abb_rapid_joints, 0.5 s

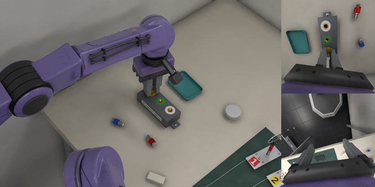R joints 140 26 69 115 105 93 -133, 357 -34 198, 0 0 -100, 0 100 0, 94. L joints 104 1 -7 25 35 -94 105, 692 278 49, 1 0 -100, -99 15 -1, 15. Torso joints 638. Camera 220 -324 1021, 36 49 -79, 84 -55 4
T_ROB_R: MoveAbsJ [140.2,26.2,69.2,114.8,104.8,93.3,-132.5], vmax, fine, tool0;
T_ROB_R: g_MoveTo 94.0;
T_ROB_L: MoveAbsJ [103.8,1.5,-6.7,25.1,34.6,-93.8,105.5], vmax, fine, tool0;
T_ROB_L: g_MoveTo 14.9;
Set_torso [638.4];

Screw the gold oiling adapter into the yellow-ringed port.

T_ROB_R: MoveAbsJ [140.2,26.2,69.3,114.7,104.8,93.4,-132.6], vmax, fine, tool0;
T_ROB_L: MoveAbsJ [103.6,1.6,-6.0,24.7,33.8,-94.3,37.1], vmax, fine, tool0;
T_ROB_L: g_MoveTo 10.0;
